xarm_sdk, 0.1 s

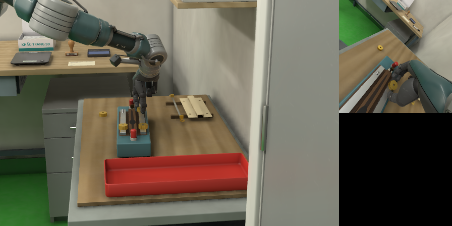R 508 -148 84, 0 0 -100, -12 99 0, 37, tips 15 21 124, 23 72 125, 6 72 125, -10 40 66, -21 39 60. Base. Camera 414 -1785 623, 10 94 -32, 99 -11 0
arm.set_servo_cartesian([508.1, -148.3, 84.1, -179.7, 0.2, -173.0])
arm.set_gripper_position(324)
arm.move_thumb(14.8, 20.6, 124.3)
arm.move_index(23.4, 72.1, 125.2)
arm.move_middle(6.4, 72.3, 124.8)
arm.move_ring(-9.7, 40.5, 66.2)
arm.move_little(-21.4, 39.5, 59.8)
base.move(0.0, 0.0, 0.0)

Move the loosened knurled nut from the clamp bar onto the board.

arm.set_servo_cartesian([507.9, -148.3, 82.4, -179.7, 0.2, -173.0])
arm.set_gripper_position(280)
arm.move_thumb(14.8, 24.6, 124.3)
arm.move_index(23.4, 69.2, 125.2)
arm.move_middle(6.4, 69.8, 124.8)
arm.move_ring(-9.8, 40.6, 66.0)
arm.move_little(-21.1, 39.1, 59.9)
base.move(0.0, -0.2, 0.0)
